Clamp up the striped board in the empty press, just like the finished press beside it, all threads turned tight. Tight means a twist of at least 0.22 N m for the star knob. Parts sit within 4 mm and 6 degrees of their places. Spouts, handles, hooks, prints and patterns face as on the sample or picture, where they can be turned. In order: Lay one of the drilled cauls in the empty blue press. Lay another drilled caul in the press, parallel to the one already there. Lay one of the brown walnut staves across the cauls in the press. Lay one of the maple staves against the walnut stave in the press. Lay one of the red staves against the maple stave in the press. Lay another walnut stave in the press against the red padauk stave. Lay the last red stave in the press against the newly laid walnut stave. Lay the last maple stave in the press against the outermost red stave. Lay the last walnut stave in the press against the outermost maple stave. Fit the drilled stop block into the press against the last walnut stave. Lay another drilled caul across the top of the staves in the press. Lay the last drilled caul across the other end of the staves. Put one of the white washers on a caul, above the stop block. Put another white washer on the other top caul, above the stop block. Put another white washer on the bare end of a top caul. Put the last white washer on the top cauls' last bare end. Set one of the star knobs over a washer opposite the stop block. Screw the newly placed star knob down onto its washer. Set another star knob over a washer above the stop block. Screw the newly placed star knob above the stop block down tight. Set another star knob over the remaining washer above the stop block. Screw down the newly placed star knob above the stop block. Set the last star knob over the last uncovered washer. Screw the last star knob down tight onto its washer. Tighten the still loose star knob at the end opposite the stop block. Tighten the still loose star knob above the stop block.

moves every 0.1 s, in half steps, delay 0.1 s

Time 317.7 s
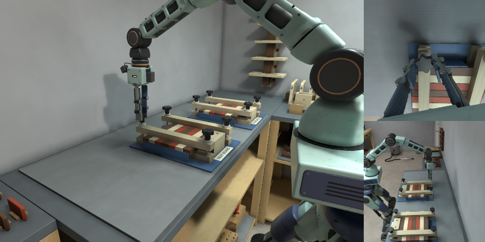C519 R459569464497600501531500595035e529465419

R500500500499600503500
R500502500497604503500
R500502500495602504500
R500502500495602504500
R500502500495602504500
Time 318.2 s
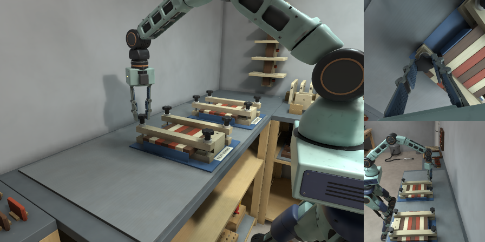C519 R459570464499600502596501527035e523465412

R500502500496604506500
R500502500496604506500
R500502500496602506500
R500502500496604506500
R500502500495604504500
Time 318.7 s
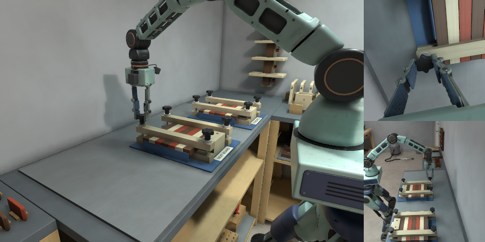C519 R459570464499600501576502435035e519466407

R500502500495604504500
R500502500497602503500
R500502500497604503500
R500502500497602503500
R500502500495604504500
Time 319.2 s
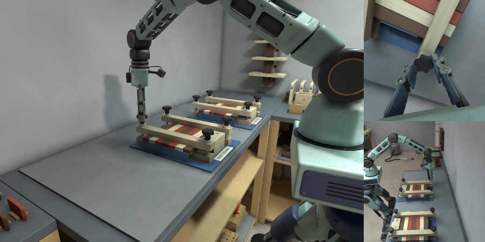C519 R459570464498600502489501401035e515468401

R500502500494596502500
R500502500496560502500
R500502500496522502500
hold
hold
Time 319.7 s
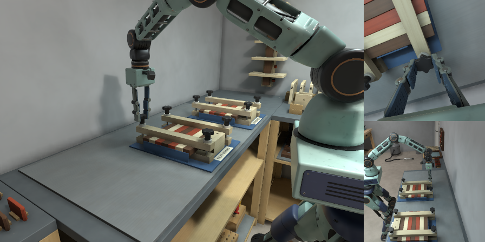C519 R459570464498600502437501422035e513469398

R500502500496498502515
R500502500496492502500
R500502500498474501500
R500498500500454500500
R500498500502428499500
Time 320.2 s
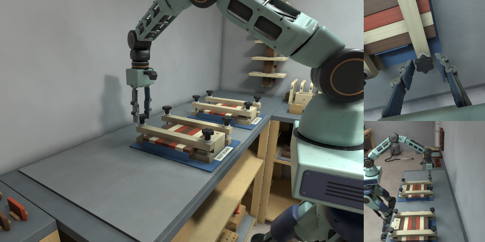C519 R459570464498600501453500412050e514469400

R498500501503406501500
R500500500502396499500
R500500500502392499500
R498498501502394499500
R500498500504394500500
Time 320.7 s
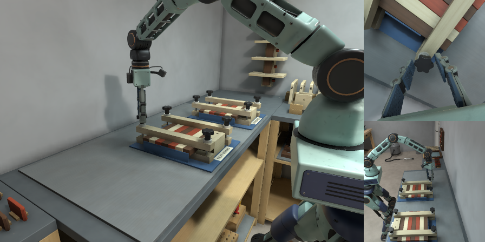C519 R459570464498600501536501407050e517467404

R500500500504392500500
R500502500504392498500
R499500503502394499500
R500498500502396499500
R502498499504394498500e522496526
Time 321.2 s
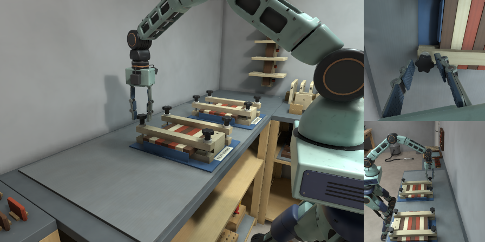C519 R459570464497600501600503491050e523465411

R499500498504392498500
R500502500502394499500
R500502500502394499500
R500500500504394498500
R500500500504394498500
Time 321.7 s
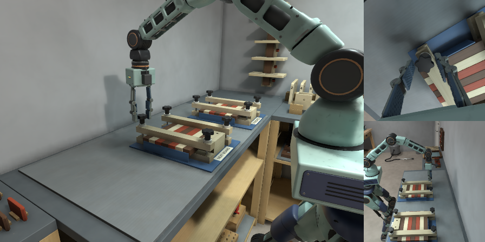C519 R459570464497600501560501580050e528465417

R500500500502394499500
R500500500502394499500
R501500502504394498500
R500500500504392498500
R500500500502394499500
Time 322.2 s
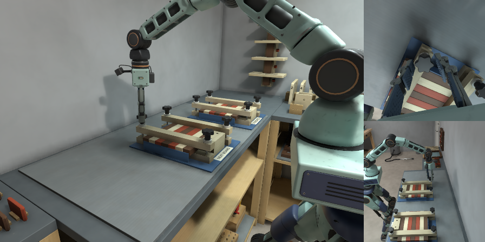C519 R459570464498600501473498596050e531466422

R500500500502396499500
R500502500504392498500
R500500500504392500500
R500500500503394501500
R500500500502394499500
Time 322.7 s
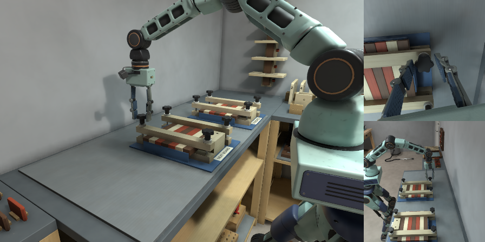C519 R459570464497600501404497529050e535468427

R498500501504394498500
R500500500504396498500
R500500500504392498500
R500502500502400499500e515518524
R500500500502440499500
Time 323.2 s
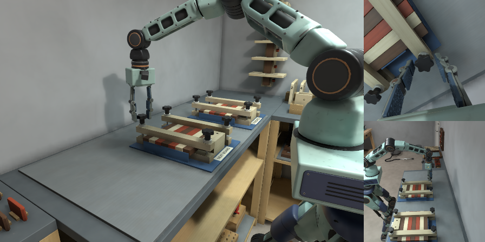C519 R459570464498600501431499428050e539472434

R501500502500480500500
hold
hold
R500500500500504500460
R500500500500508500460
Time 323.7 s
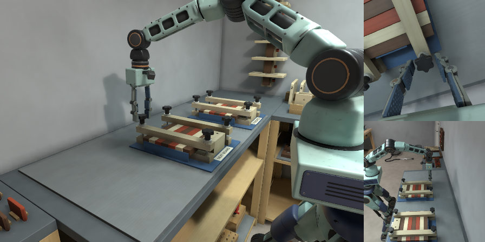C519 R459570464497600501437499422050e539473435

R500500500500524500460
R500500500500544500460
R500500500498572501490
R500500500496594502490
R499500498496606502490
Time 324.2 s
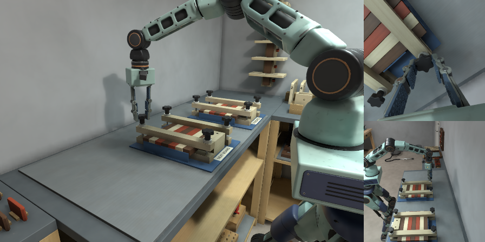C519 R459570464498600501410498456035e538471433

R499500498498606501500
R499500498498606501500
R497500499497608503500
R497500499497608503500
R497500499496606502500
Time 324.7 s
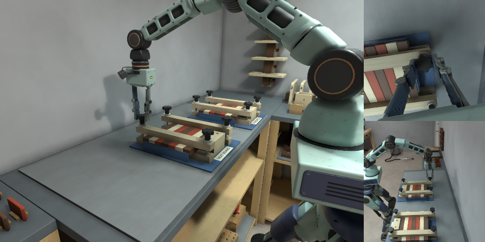C519 R459570464497600501421497562035e534467426

R497500499496604502500
R496500500496606502500
R496500500494606502500
R496500500494606502500
R496500500495606504500
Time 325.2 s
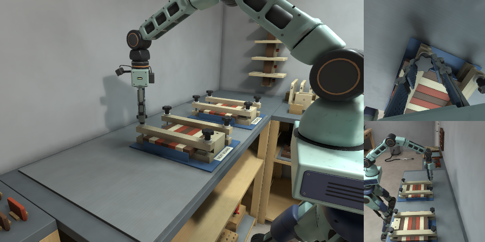C519 R459570464498600502500498600035e530465421

R496500502495606504500e491500489
R496500502495606504500
R496500502493606505500
R496500502494608507500
R496500502496606506500
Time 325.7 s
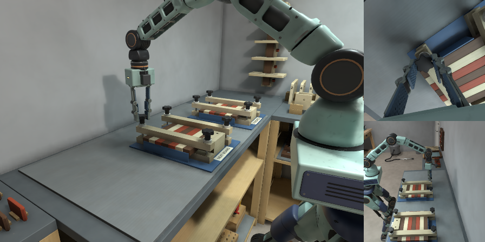C519 R459570463499600501589500545035e525465414

R497500503496608506500
R497500503498606505500
R499500503498606505500
R499500503498606505500
R499500503498606505500
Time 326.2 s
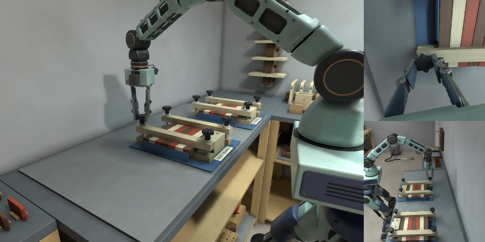C519 R459570463499600501585502448035e520466408

R499500503497608503500
R499500503497606503500
R501500502497604503500
R500500500497606503500
R500500500497608503500
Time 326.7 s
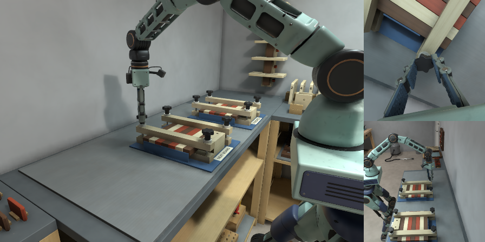C519 R459570464498600501511501401035e517468404

R500500500495608504500
R500500500495600504500
R500500500496560502500
R500500500496522502500
hold
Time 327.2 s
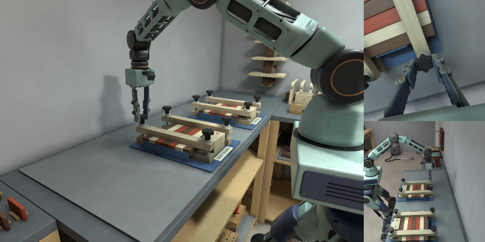C519 R459570464498600502437501422035e513470398

hold
R500500500496496502515
R500500500496492502500
R500502500498476501500
R500500500500456500500
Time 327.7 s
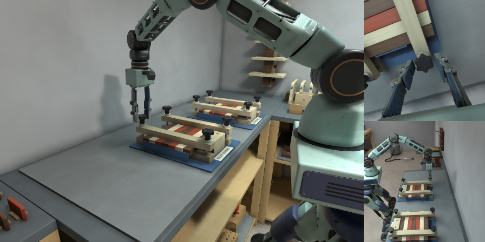C519 R459571464498600501445500417050e513470400

R500500500502428499500
R500500500503406501500
R500500500502396499500
R500500500502392499500
R500500500504394498500
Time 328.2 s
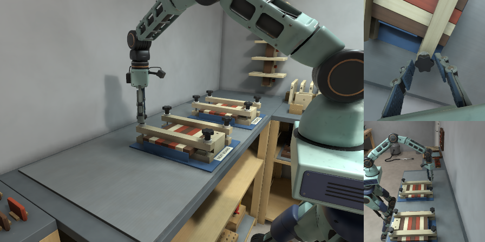C519 R459571464498600501517501401050e516468403

R502500499504394500500
R499500498502394499500
R501500502502394499500
R501500502504394498500
R500498500504394498500
